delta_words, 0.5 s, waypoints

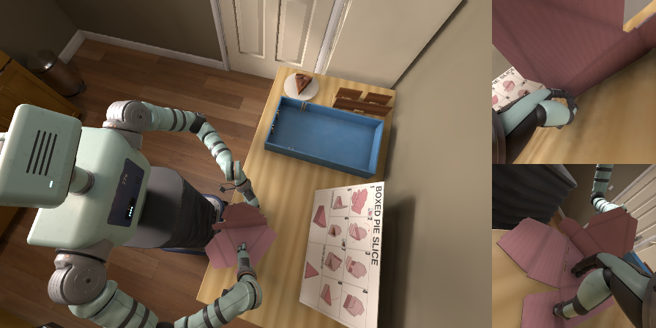R -71 957 -40, 0 100 1, -12 -1 99, 58, tips 12 4 105, 18 74 105, 4 75 105. L -23 974 149, 20 95 -26, -58 32 75, 0, tips 27 -66 79, 24 -92 102, 4 -34 54. Base. Camera 971, -6 94 34, 100 6 0

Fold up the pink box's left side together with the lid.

R left 10 down 2 tipaway 1 cw 15 open 1t501499500i500500500m499500501 L right 31 up 1 near 28 cw 9t500500501i500500500m500500501 B500499500
